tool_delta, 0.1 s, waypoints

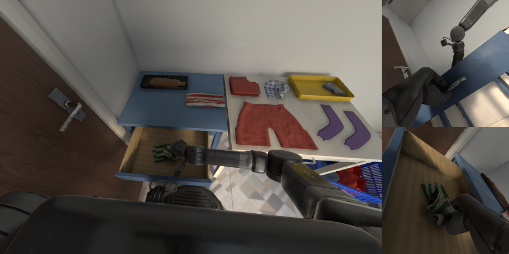R -72 680 260, -1 99 10, -78 -7 62, 0, tips 14 43 122, 18 58 125, 4 58 125, -13 54 122, -28 55 109. L -138 685 84, 7 45 89, -6 89 -45, 0, tips 15 -41 124, 20 -51 125, 4 -50 124, -12 -50 122, -27 -53 108. Base. Head 5 55. Camera 1374, 0 84 55, 100 0 0

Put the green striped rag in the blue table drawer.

R492506473498501496499t505527486i501482492m501491496r500500500l500500500 L500500498500500499501t503473487i499514493m500501499r502509495l502504498 B500500500 E500499
